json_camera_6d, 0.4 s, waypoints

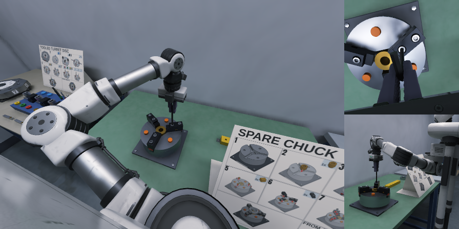R 2 -22 543, 1 72 70, 94 24 -25, 8. Base. Camera 614, 0 -72 -70
{"arm": {"position": [0.002, -0.022, 0.543], "rotation": [0.348, -0.655, 0.670, 0.937, 0.239, -0.253], "gripper": 0.008}, "base": [0.000, 0.000, 0.000]}

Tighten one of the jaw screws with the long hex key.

{"arm": {"position": [0.003, -0.021, 0.542], "rotation": [0.601, -0.556, 0.573, 0.799, 0.419, -0.431], "gripper": 0.000}, "base": [0.000, 0.000, 0.000]}
